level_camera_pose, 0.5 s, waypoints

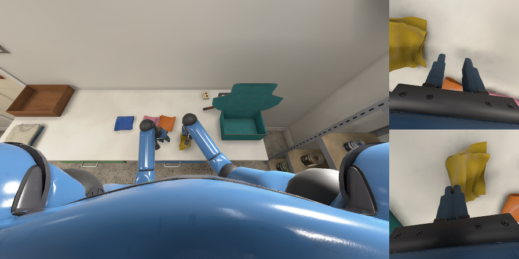R -27 789 346, -1 100 3, -100 -1 0, 4. L -193 800 330, 21 98 7, -98 21 1, 34. Base. Head 0 63. Camera 872, 0 89 46, 100 0 0
R493697337499600503400499500004 L452700333521598507402521501034 B500500500 E500500

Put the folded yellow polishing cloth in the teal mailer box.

R520663348500597525400500500006
